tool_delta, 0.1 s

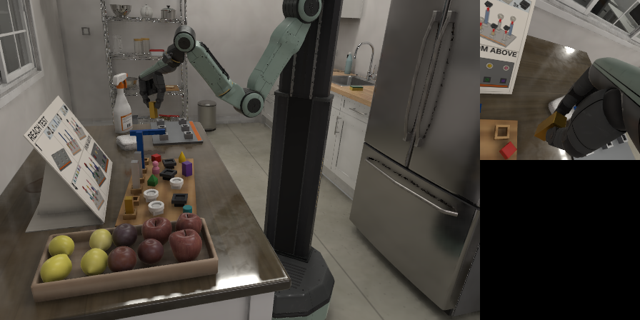R -302 315 1249, 0 100 -1, -93 0 37, 4, tips 20 40 149, 22 73 150, 8 54 76, -13 52 68. Base. Camera 1462, 2 39 92, 100 -4 0

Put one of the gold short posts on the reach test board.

R447516505500499514496t503517495i502483494m500500500r500500500 B500500500
